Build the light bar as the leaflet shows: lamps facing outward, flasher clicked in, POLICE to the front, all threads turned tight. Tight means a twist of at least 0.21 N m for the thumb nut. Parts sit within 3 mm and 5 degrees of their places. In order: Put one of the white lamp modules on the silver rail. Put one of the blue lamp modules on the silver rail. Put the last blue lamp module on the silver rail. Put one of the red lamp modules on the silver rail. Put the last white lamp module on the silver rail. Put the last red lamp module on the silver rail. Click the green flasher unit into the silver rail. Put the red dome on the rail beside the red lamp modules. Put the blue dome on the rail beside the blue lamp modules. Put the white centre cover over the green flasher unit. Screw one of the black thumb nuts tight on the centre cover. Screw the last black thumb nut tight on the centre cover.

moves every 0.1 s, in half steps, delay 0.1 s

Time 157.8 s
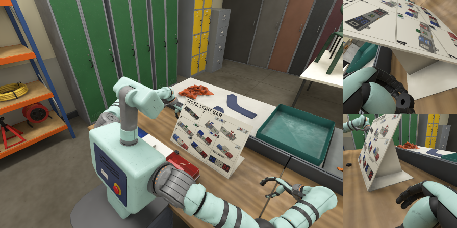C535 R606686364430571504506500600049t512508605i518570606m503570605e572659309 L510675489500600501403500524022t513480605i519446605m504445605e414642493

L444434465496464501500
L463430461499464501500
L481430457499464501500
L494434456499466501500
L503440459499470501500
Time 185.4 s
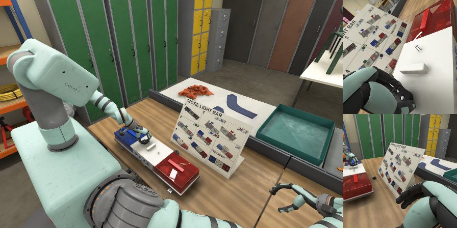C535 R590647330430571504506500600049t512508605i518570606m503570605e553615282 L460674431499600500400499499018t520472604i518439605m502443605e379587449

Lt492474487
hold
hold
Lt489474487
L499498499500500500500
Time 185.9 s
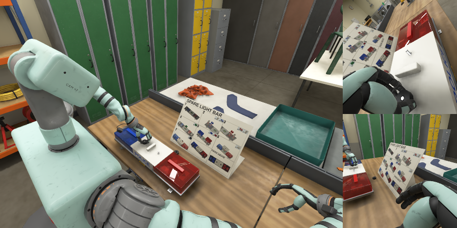C535 R591647330430571504506500600049t512508605i518570606m503570605e553614281 L460674432500600499401500514017t521472603i517440605m502444605e381585449

Lt488474487
hold
Lt487473487m503509497
Lt494483494i500513497m501505498
Lt498497500i500502500m500501500
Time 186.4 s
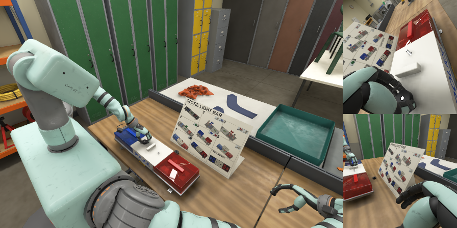C535 R591647330430571504506500600049t512508605i518570606m503570605e553614282 L460674432500600500401500513018t521472604i517440605m502444605e381585449

Lt500501500i500499500m499499500
Li500499500m500498500
L497498497t499501500i500498500m500498500
Lt499502500i500498500m500497500
Lt496511500i500493500m500492500
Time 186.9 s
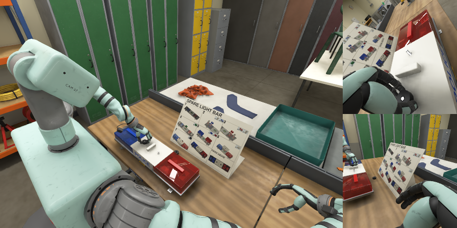C535 R591647330430571504506500600049t512508605i518570606m503570605e553614282 L460674431500600499401500514023t522475604i517437605m502441605e381585449

Lt493518500i500490500m501487500
Lt493514500i500492500m502492500
Lt495507500i500498500
Lt497502500i500502500
hold
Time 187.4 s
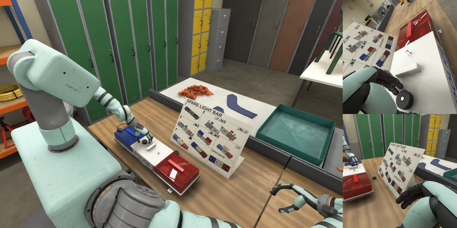C535 R591647330430571504506500600049t512508605i518570606m503570605e553614282 L460674431500600499401500514048t514491604i517430605m503431605e381585449

hold
Lt499500500
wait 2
L507480499t500503500i500497500m500497500
L521464502500498500500
L549468511500492500500m500497500
L576480519501486501500
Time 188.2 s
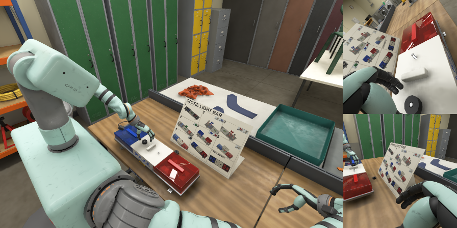C535 R590647330430571504506500600049t512508605i518570606m503570605e553614282 L466669433500600499401500511053t513493604i517428605m503428605e386582450

L593490522500482500500
L598500523500482500500
L596516514501480499500
L592530504501476499500
L584546492501474499500
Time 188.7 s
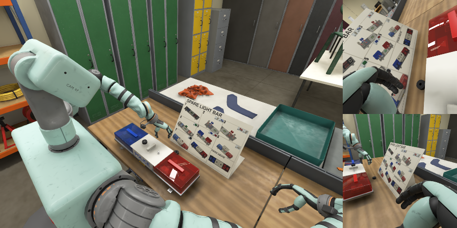C535 R591647330430571504506500600049t512508605i518570606m503570605e553614281 L493672437499600499400499493053t513494604i517428605m503427605e408590450

L574554482501476499500
L559554478501480499500
L543548479503482497500e547556477
L529538484503486497500
L517524489501492499500
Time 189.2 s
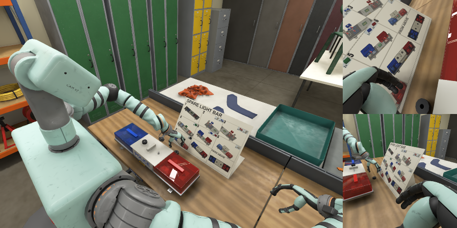C535 R591647330430571504506500600049t512508605i518570606m503570605e553615281 L508686432499600500403499475053t513494604i517428605m503427605e423605445

L506510495
L500502497
hold
hold
L491512503499498499500t500496500i500502500m500503500
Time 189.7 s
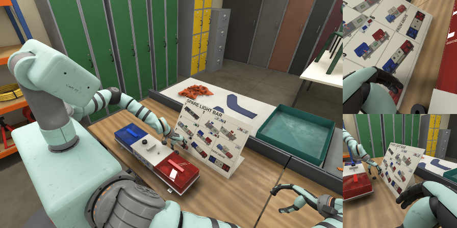C535 R591647330430571504506500600049t512508605i518570606m503570605e553615281 L509688432499600500404499473053t513494604i517428605m503427605e425607444

L487526504500498497500t500494500i500504500m500505500
L487532501i500504500m500505500
L489530500500498500500t500495500i500505500m500505500
L490524501500498500500t500496500i500505500m500505500
L493518498t500496500i500505500m500505500
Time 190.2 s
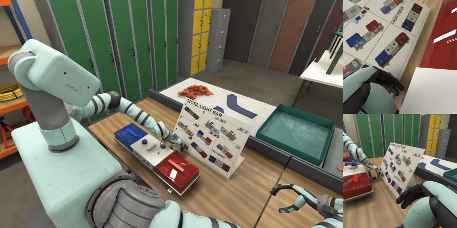C535 R591647330430571504506500600049t512508605i518570606m503570605e553615281 L507696432500600500404500472040t513487604i517434605m503434605e423614443

Lt500496500i500505500m500505500
L497500500t500496500i500505500m500505500
Lt500496500i500506500m500505500
Lt500496500i500506500m500505500
Lt500496500i500506500m500505500
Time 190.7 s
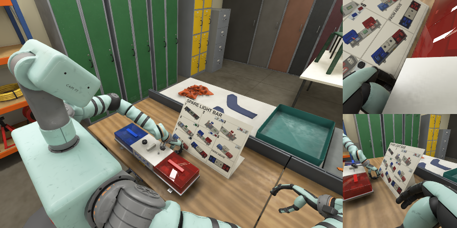C535 R591647330430571504506500600049t512508605i518570606m503570605e553615281 L507697432500600500404500472027t513481604i517442606m504442605e423615443

Lt500496500i500506500m500505500
Lt500501500i500501500m500505500
Lt500499500i500502499m500501500
L497494500t500493499i500505499
L499478501500496500500t500488498i500508498m500501499
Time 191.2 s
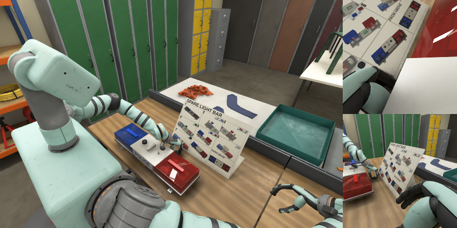C535 R591647330430571504506500600049t512508605i518570606m503570605e553615281 L507697432500600500404500472024t513482605i517444606m503445605e423615443

L503458506500492500500
L507448513499484499500t501489498i500508498m500503499
L512446522500474500500
L514450523500468500500e517476500
L511456520500466500500i499509498m500503499e517480498
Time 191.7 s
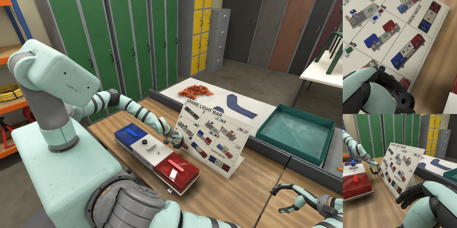C535 R591647330430571504506500600049t512508605i518570606m503570605e553615281 L510685436500600500411500454022t512480605i518445606m503446605e424608444

L500458508501464499500t502489497e510484499
L486458494501464499500t502488497
L467458476500466500500
L452458460500466500500t501487497i500510497m500504499
L441462446500468500500i500511497
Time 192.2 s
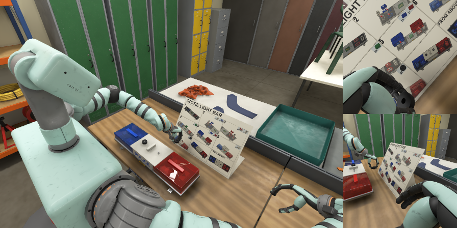C535 R591647330430571504506500600049t512508605i518570606m503570605e553614281 L505674433501600500431501427022t513480605i518445606m503446605e423604445

L434466439500470503500e500484503
L430468434500472503500t501486497e507482502
L431472436499474501500e510484499
L439480445499478501500
L450488453500482503500
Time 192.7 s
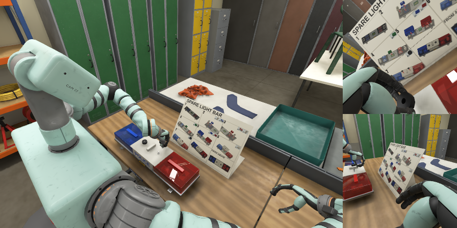C535 R591647330430571504506500600049t512508605i518570606m503570605e553614281 L487666417501600500452501412022t513480605i518445606m503446605e424600446

L464500468500488503500
L478508480500492503500
L488508490
hold
hold
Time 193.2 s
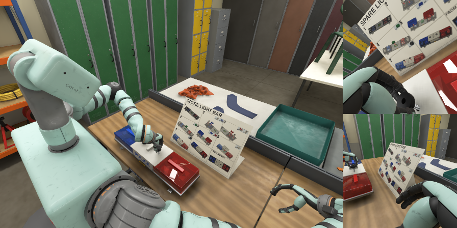C535 R591647330430571504506500600049t512508605i518570606m503570605e553614282 L482667412500600501458500409022t513480605i518445606m503446605e427601444

hold
L497500500
L497504500501500499500
L496506501503500497500
L496508501
L496508498
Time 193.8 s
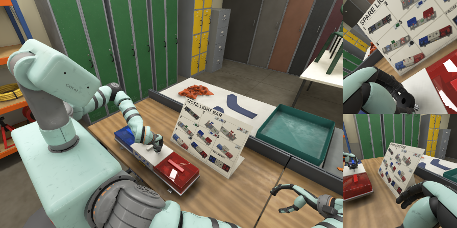C535 R591647330430571504506500600049t512508605i518570606m503570605e553614281 L482669412501600502458502409022t513480605i518445606m503446605e427602444

L497506500
L497506500
L497508500497500500500
L496508498
L496506498
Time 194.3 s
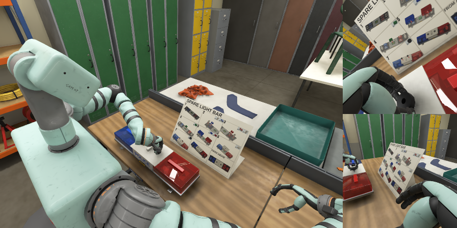C535 R591647330430571504506500600049t512508605i518570606m503570605e553614281 L482672412501600500458501409021t513480605i518445606m503446605e426604444

L496506498
L496504498
L497502497499512501500
L496502498499536501500
L497498500500498500500e503498500
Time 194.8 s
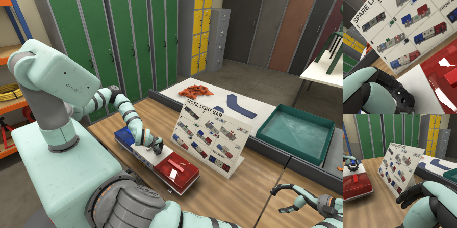C535 R591647330430571504506500600049t512508605i518570606m503570605e553614281 L482673412500600500447500415021t513479605i518444606m503446605e423605445

Le520500492
L499498499
hold
hold
hold
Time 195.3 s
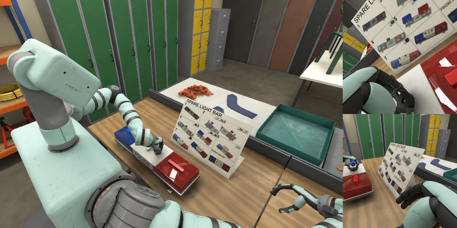C535 R591647330430571504506500600049t512508605i518570606m503570605e553614282 L482673412500600500455500411021t512479605i518445606m503446605e426605444

L497498500500526500500
L497498500500548500500
L496498498501534499500
L496498498499512499500
hold
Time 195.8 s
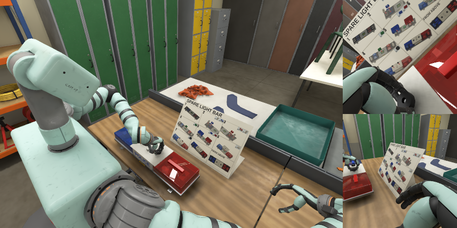C535 R591647330430571504506500600049t512508605i518570606m503570605e553614282 L482673412501600500436501423021t513479605i518444606m503447605e420605446

L499498499500500500500
hold
L496498498500504500500t501490498i499509498m501502499
L497498500500524500500t500497499i500503499m500501499
L497498500500546500500t500501500i500499500m500499500
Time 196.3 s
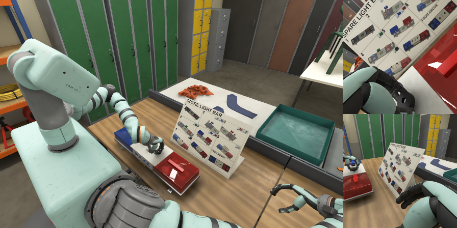C535 R591647330430571504506500600049t512508605i518570606m503570605e553614282 L482673412500600500430500429022t513480605i518444606m503446605e418604447

L496498498500556500500t500501500i500499500e461476514
L497498500500554500500t500502500i500498500m500498500
L503498500500534500500t500503500i500498500m500497500
L508500503t500505500i500494499m500493500
L512500519t500509500i500490499m500488500
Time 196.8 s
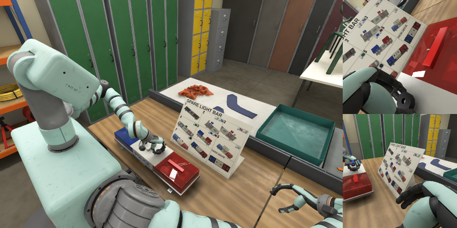C535 R591647330430571504506500600049t512508605i518570606m503570605e553614282 L484673412500600501409500458034t514486605i518438606m503441605e412600449

L515498533t500514499i500487499m500486500
L522498535t498511499i500491500e506486500
L530498526t497506499
L534498509m501498500
L533498491t500497500
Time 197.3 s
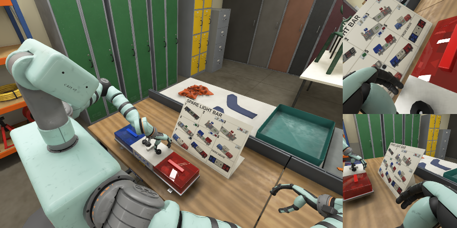C535 R590647330430571504506500600049t512508605i518570606m503570605e553614282 L490673419500600501409500458061t508502603i518428606m503429605e414598449

L523498472t505495501
L510498461t510495501
L491496459t516496502
L476498463t520501503
L464500474t523510503
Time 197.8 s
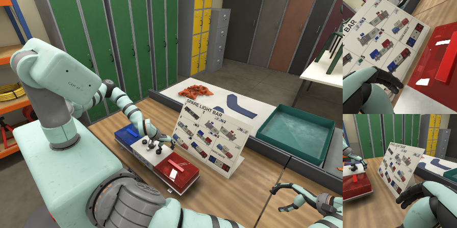C535 R591647331429571504506501600049t512508605i518570606m503570605e553614281 L492673414500600501409501459037t501478602i518428606m504428605e418599448

L459502489t521519502
L462506509t517529501e476498506
L471506528t505531500
L493502537t502522498
L513500531t492506500
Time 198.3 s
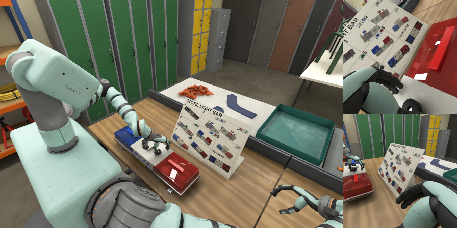C535 R590647329430571504506500600049t512508605i518570606m503570605e553614281 L486673416500600501409501458063t527503603i518428606m504428605e412598449

L528500515t492493501
L534498498t491487502
L533496483t492481501
L525498468t501481501
L508498459t509484501
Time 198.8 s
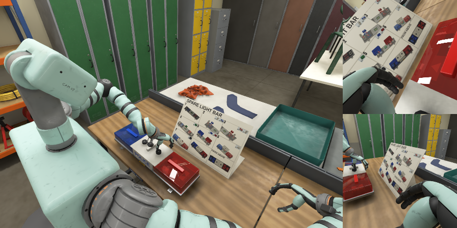C535 R590647330430571504506500600049t512508605i518570606m503570605e553614282 L492674417500600501409500459054t499494602i518428606m504428605e417598448

L488498459t515491501
L471500469t515500501
L459500486t514509502
L460502507t508515502e473498509
L468502525t501518502e474492508
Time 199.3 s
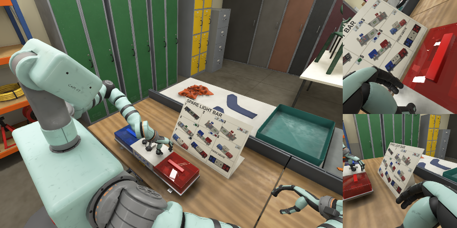C535 R591647329429571504506500600049t512508605i518570606m503570605e553614281 L488673412500600501409500458040t523480603i518428606m504428605e415599448

L485502534t497518501e481490507
L502502537t491514501
L519500529t489505500
L531498515t488498501
L534498498t489491501
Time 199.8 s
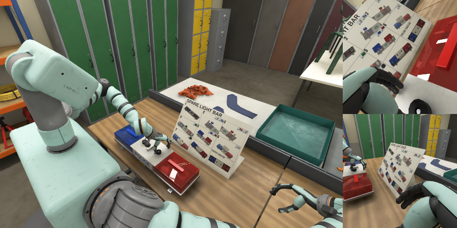C535 R590647330430571504506500600049t512508605i518570606m503570605e553615282 L490674418500600500409500458067t510507603i518427606m504428605e414598449

L532498481t495486501
L518498467t504485501
L501498458t512487502
L481498460t516492502
L464500471t517502502
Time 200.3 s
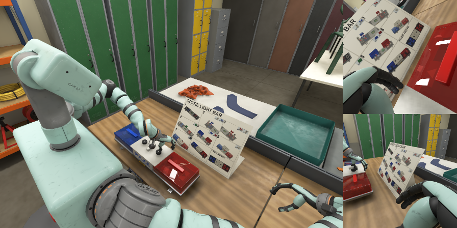C535 R591647330429571504506500600049t512508605i518570606m503570605e553615281 L492673413500600501409500459035t506475602i518428606m504428605e419599448

L458502490t516512502e480502505
L460504507t512521503
L470506512t504526502
Lt499526501
L493500507t493518499
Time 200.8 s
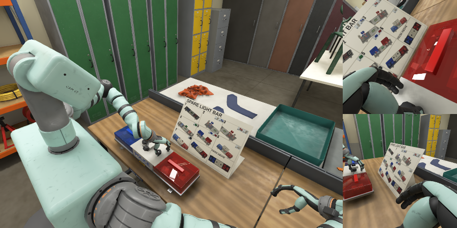C535 R590647330430571504506500600049t512508605i518570606m503570605e553615281 L486674413500600501409500458058t523498604i518428606m504428605e414599449

L499498501t492505500
Lt491495501
Lt494492501
L497496494t497493501
L499496496t498495500
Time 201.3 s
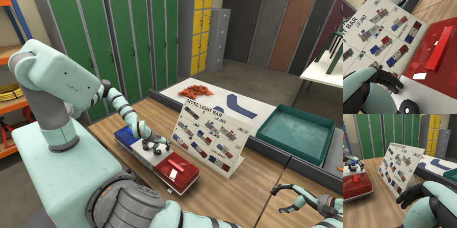C535 R591647330430571504506500600049t512508605i518570606m503570605e553615281 L486674413500600501409500458056t513497604i518428606m504428605e414599449

L499496499t499495500
Lt500495500
Lt500495500
Lt500495500
L500496506t500494500
L499496520
